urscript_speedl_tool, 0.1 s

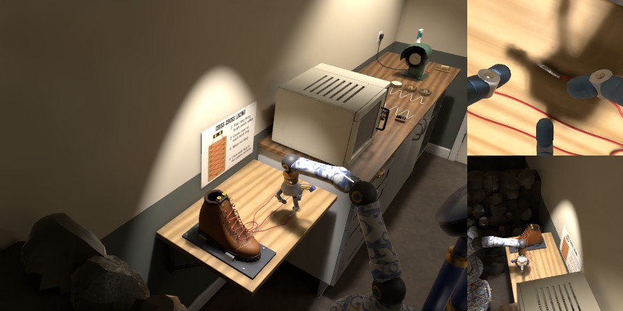R 316 1167 1421, 16 98 15, -72 22 -66, 56, tips 0 -45 146, 27 15 134, -28 16 134. Base. Camera 2038, 3 54 84, 100 -5 0

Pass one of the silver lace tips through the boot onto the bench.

speedl(in_tool([0.000, 0.000, 0.000, 0.00, 0.00, 0.00]), a=5)
rq_move(189)
set_thumb([0.000, 0.041, -0.036])
set_index([-0.029, -0.017, 0.003])
set_middle([0.024, -0.016, 0.000])
set_base([0.000, 0.000, 0.00])
